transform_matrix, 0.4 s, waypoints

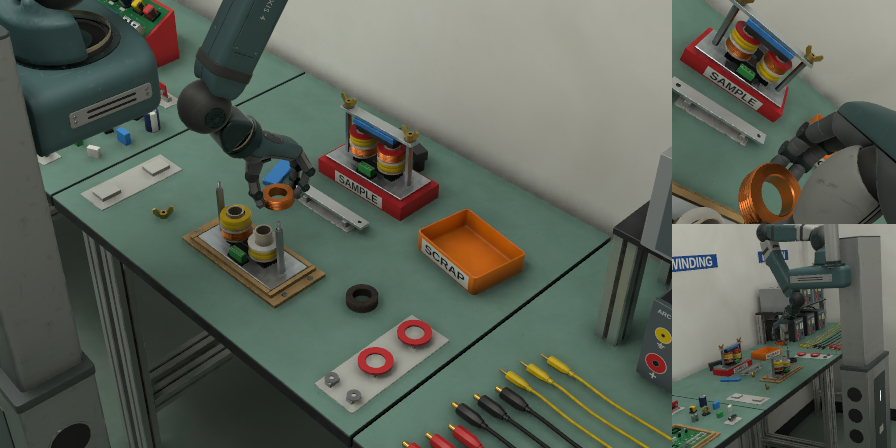R 350 -34 153, 0 0 -100, 99 -17 0, 44, tips 14 17 124, 24 76 126, 6 76 125. Base. Camera -419 -1095 1136, 50 60 -62, 76 -65 -1
matrix: 0.165 0.986 0.003 0.350 0.986 -0.165 -0.002 -0.034 -0.001 0.003 -1.000 0.153; gripper: 0.044; thumb: 0.014 0.017 0.124; index: 0.024 0.076 0.126; middle: 0.006 0.076 0.125
base: 0.000 0.000 0.000

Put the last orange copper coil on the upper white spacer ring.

matrix: 0.131 0.991 0.001 0.328 0.991 -0.131 0.001 -0.020 0.001 0.000 -1.000 0.119; gripper: 0.030; thumb: 0.016 0.037 0.120; index: 0.023 0.066 0.124; middle: 0.006 0.066 0.123
